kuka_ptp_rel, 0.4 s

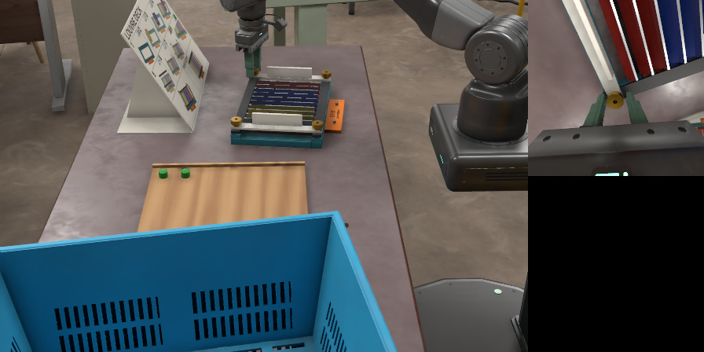R joints 36 72 44 0 64 168, 588 -459 59, 0 0 -100, 40 92 0, 33. Torso joints 481. Base. Camera 516 1531 951, 2 -85 -53, -100 -1 -2

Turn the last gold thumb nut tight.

PTP_REL {A1 0.17, A2 -0.03, A3 0.03, A4 0.48, A5 -0.02, A6 -27.72}
